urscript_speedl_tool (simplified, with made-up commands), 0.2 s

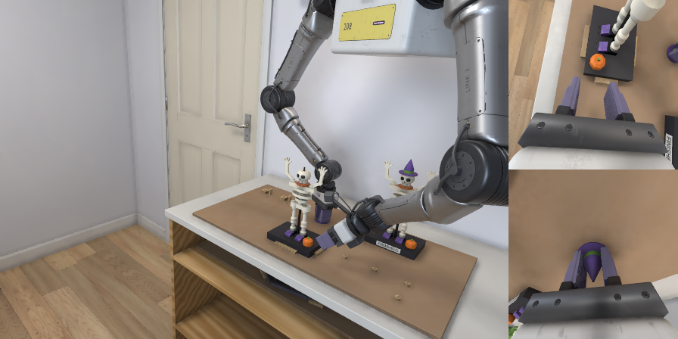R 276 537 1109, 0 100 0, -33 0 94, 26. L 233 479 845, -53 71 47, 66 -1 75, 41. Base. Camera 1366, 2 32 95, 100 -5 0

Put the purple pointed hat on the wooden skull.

right: speedl(in_tool([-0.002, -0.001, -0.019, 0.00, 0.00, 0.00]), a=5)
right: rq_move(255)
left: speedl(in_tool([0.000, 0.000, 0.000, 0.00, 0.00, 0.00]), a=5)
left: rq_move(144)
set_base([0.000, 0.000, 0.00])
